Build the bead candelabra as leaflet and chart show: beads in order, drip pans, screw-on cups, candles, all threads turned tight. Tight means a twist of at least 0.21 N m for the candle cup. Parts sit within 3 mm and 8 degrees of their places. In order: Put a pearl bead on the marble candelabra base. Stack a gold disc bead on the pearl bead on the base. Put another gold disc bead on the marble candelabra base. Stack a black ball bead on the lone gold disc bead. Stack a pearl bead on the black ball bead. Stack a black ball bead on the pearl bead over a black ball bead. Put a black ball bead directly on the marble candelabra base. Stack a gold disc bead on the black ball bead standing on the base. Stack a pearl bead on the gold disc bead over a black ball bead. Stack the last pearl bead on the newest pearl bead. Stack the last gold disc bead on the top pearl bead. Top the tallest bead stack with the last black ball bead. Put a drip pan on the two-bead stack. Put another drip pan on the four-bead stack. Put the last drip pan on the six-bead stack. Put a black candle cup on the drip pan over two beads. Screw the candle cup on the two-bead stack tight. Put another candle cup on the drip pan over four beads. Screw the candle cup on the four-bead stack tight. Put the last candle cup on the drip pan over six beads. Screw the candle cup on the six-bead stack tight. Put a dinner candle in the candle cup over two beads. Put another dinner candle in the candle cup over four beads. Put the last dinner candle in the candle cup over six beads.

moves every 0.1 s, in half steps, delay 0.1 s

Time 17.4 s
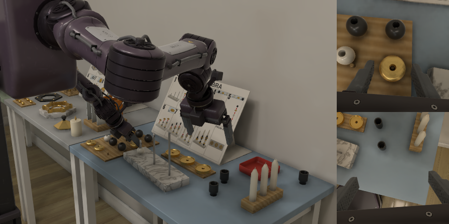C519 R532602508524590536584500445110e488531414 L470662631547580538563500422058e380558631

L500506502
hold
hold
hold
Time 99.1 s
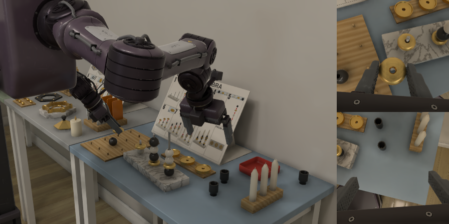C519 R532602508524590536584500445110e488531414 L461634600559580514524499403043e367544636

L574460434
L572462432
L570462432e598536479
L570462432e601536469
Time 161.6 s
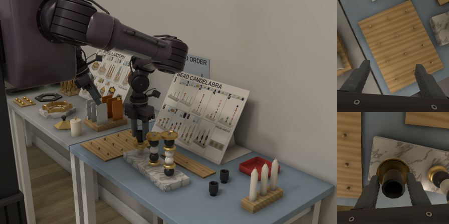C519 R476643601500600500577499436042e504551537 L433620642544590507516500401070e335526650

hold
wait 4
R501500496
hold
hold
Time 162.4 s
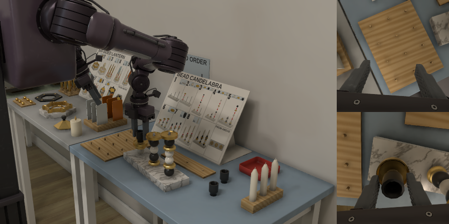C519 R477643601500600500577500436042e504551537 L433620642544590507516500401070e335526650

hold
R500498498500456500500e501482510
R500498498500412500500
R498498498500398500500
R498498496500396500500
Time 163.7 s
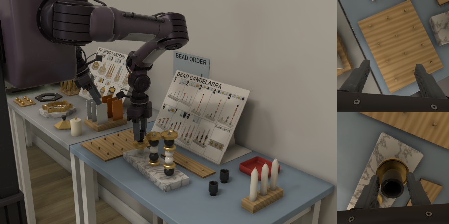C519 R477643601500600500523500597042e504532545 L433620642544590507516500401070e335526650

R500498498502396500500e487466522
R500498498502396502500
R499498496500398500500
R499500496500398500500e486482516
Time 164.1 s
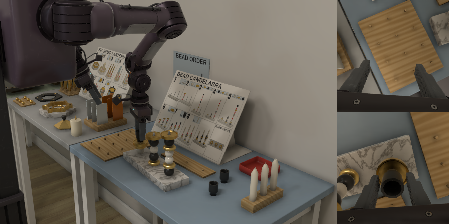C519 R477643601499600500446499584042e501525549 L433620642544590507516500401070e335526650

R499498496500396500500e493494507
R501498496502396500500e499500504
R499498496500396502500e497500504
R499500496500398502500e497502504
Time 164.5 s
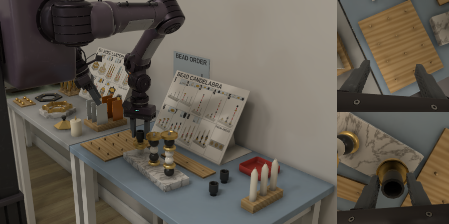C519 R477643601499600500402499520042e500523550 L433620642544590507516500401070e335526650

R500500498502396500500e499506504
R500498498502396500500e497500504
R499498496500398500500e495500507
R499498496500396500500e497502504
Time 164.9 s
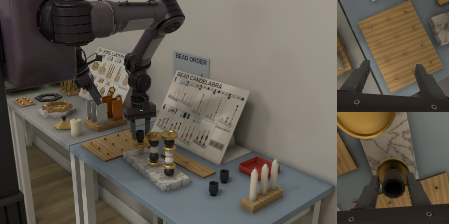C519 R477643601499600499418499443042e500523551 L433620642544590507516500401070e335526650

R500498498500396500500e500508500 Le502504500
R499498496500404500482
R499498496500438500500
R500500498500474500500
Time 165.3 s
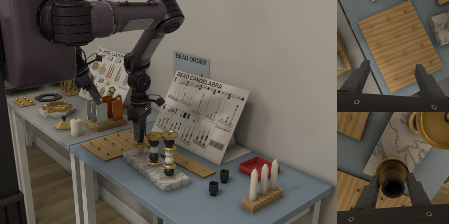C519 R477643601500600499477499403042e499522552 L433620642544590507516500401070e334527650

hold
hold
hold
hold
R499500496500544500490
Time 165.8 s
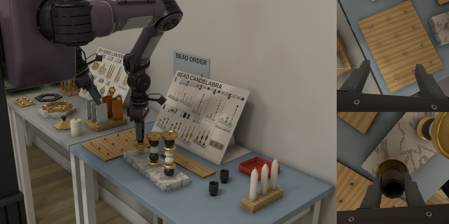C519 R477643601500600499483499402031e499522552 L433620642544590507516500401070e335527650

R500500498500590500500
R500500498500604500500
R500500498500604500500
R500500498500604500500
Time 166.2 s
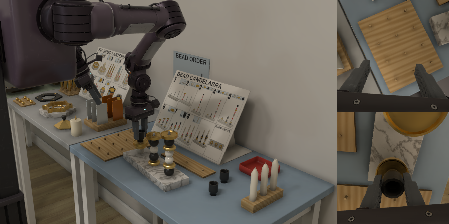C519 R477643601500600499421499439031e502529548 L433620642544590507516500401070e334527650

R500500498500604500500
R500500498500604500500
R500500498500604500500
R500500498500604500500
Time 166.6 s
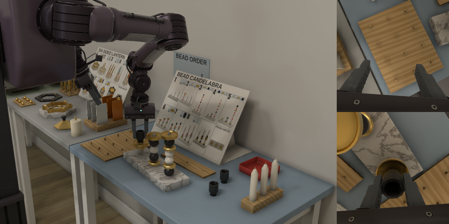C519 R477643601499600500401499515031e505537543 L433620642544590507516500401070e334527650

R500500498500604500500
R500500498500604500500
R500500498500604500500
R500500498500604500500
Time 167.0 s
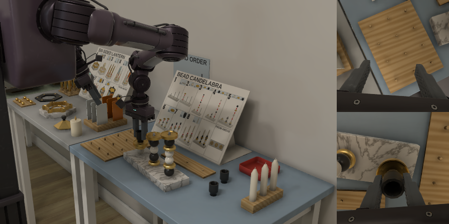C519 R477643601499600500450499587031e505544539 L433620642544590507516500401070e334527650

R500500498500604500500
R500500498500604500500
R500500498500604500500e496510499
R500500498500604500500e498500502
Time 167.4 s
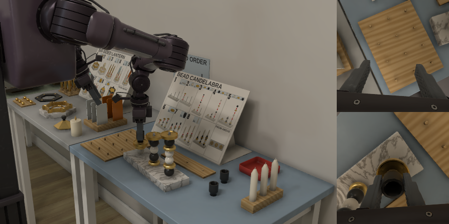C519 R477643601500600501519499598031e504549537 L433620642544590507516500401070e334526650

R500500498500604500500e499500504
R500500498500604500500e497502504
R500500498500604500500e497498506
R500500498500604500500e497500504
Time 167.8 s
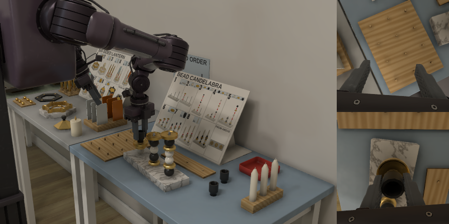C519 R477643601500600501584500555031e504549537 L433620642544590507516500401070e334527650

R500500498500604500500e497498506
R499500496500604500500e497496506
R499500496498604500500e497500504
R499500496498606500500e497498506
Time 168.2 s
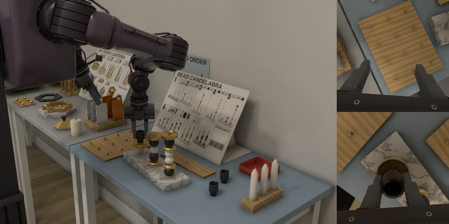C519 R477643601500600500597500478031e504549537 L433620642544590507516500401070e335527650

R499500496500598500511
R499500496500562500500e496506501
R500498498500526500500
hold
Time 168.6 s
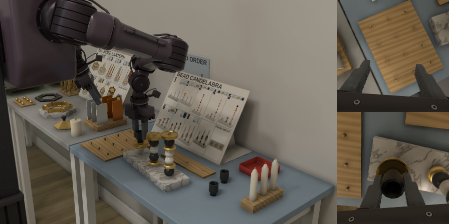C519 R477643601500600500575500434031e504550537 L433620642544590507516500401070e334526650

hold
R499500496
hold
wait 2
R500498498500456500500
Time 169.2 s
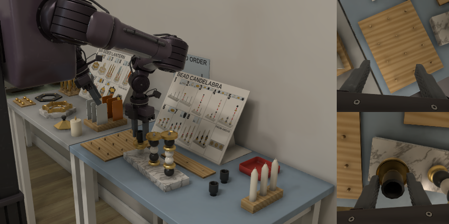C519 R477643601500600500575500434042e504550537 L433620642544590507516500401070e334526650

R500498498500412500500
R500498498500398500500
R499498496500396500500e502468516
R500498498502396500500
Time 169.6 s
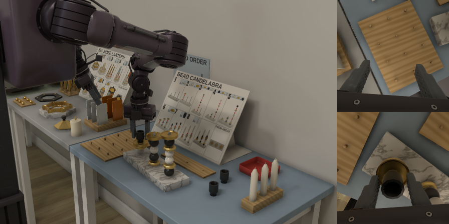C519 R477643601500600500600500491042e504544540 L433620642544590507516500401070e334527650

R500498498502398500500
R499498496500396500500
R499498496500396500500e496466519
R500498498500398500500
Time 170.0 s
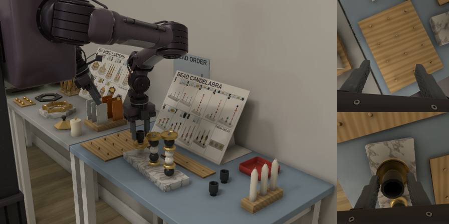C519 R477643601500600500575500566042e505537543 L433620642544590507516500401070e334527650

R500498498500398500500
R499498496500396500500e492466517
R499498496500396502500
R499498496500398502500
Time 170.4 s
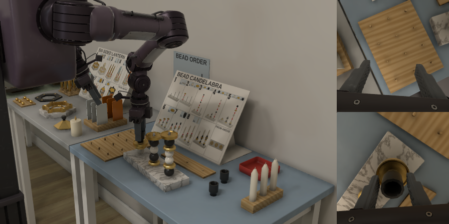C519 R477643601500600500505500600042e503530546 L433620642544590507516500401070e334526650

R500498498502396500500e485466522
R500498498502396500500
R499498496500396500500e490484513 Le502502502
R499498496500398500500e497502504
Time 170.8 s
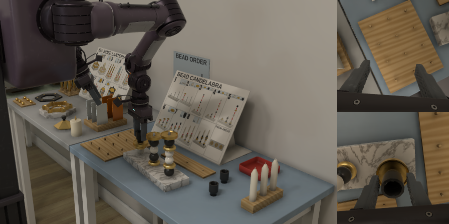C519 R477643601499600500432499573042e501524550 L433620642544590507516500401070e334527650

R501498496502398500500e500504502
R502500498502398502500e497498504
R500500498500396502500e493498507
R499498496500396500500e497504504
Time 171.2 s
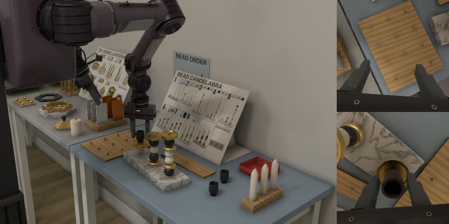C519 R477643601499600500400499503042e500523550 L433620642544590507516500401070e334527650

R498498496502396500500e500506502
R500498498502396500500e497500504
R501498496500396500500e497502504
R499498496500396500500e496504502 Le509496505
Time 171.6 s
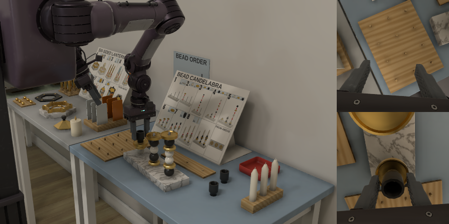C519 R477643601499600500429499430042e500523551 L433620642544590507516500401070e334527650

R499500496500404500482e497502504 Le505494505
R500498498500438500500
R500498498500474500500
hold
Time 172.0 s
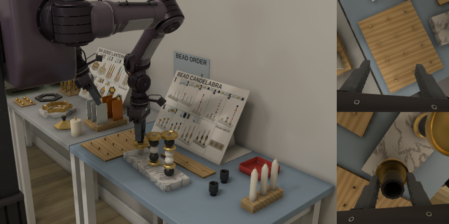C519 R477643601500600499479499402040e499523551 L433620642544590507516500401070e335526650

hold
hold
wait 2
R500500498500544500490
R500500498500588500500
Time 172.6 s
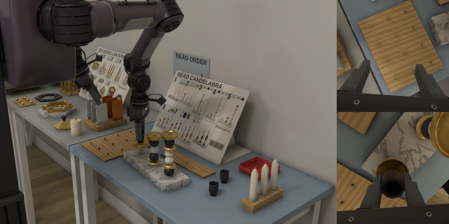C519 R477643601500600499475499403031e500524550 L433620642544590507516500401070e335526650

R500500498500604500500
R500500498500606500500
R500500498500604500500
R500500498500604500500
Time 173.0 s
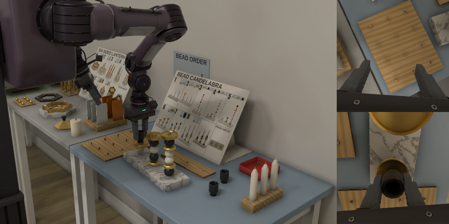C519 R477643601500600499414499449031e503532546 L433620642544590507516500401070e335526650

R500500498500604500500
R500500498500604500500
R500500498500604500500
R500500498500604500500
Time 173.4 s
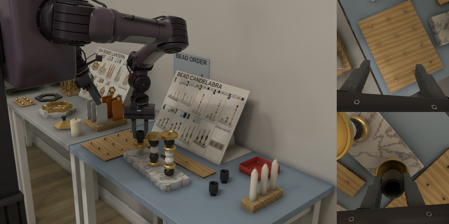C519 R477643601499600500404499527031e505540542 L433620642544590507516500401070e335526650

R500500498500604500500
R500500498500604500500
R500500498500604500500
R500500498500604500500
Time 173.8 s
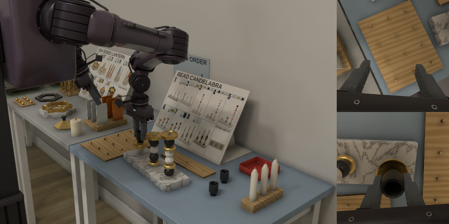C519 R477643601499600500453500588031e505547538 L433620642544590507516500401070e335526650

R500500498500604500500e495522493
R500500498500604500500e496506501
R500500498500604500500
R500500498500604500500e497500504
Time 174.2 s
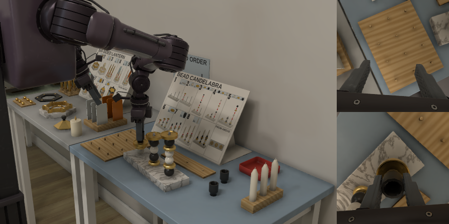C519 R477643601500600501530500595031e504550536 L433620642544590507516500401070e335526650

R500500498500604500500e499494506
R500500498500604500500e497498506
R500500498500604500500e497498506
R499500496500602500500e497500506
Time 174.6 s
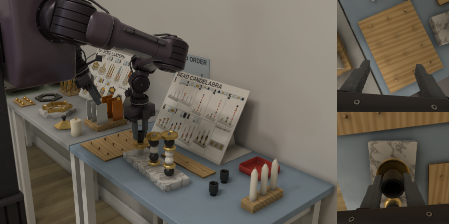C519 R477643601500600501590500544031e504549537 L433620642544590507516500401070e335526650

R499500496498604500500e497498506
R499500496498604500500e497500504
R499500496500604500500e497498506
R499500496500598500511
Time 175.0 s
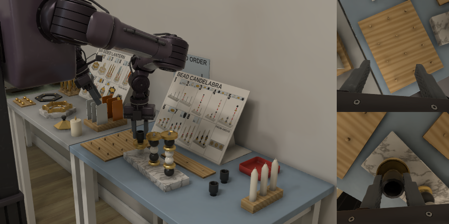C519 R477643601500600500590500457031e504549537 L433620642544590507516500401070e335526650

R499500496498562500500
R499500496498526500500
hold
hold
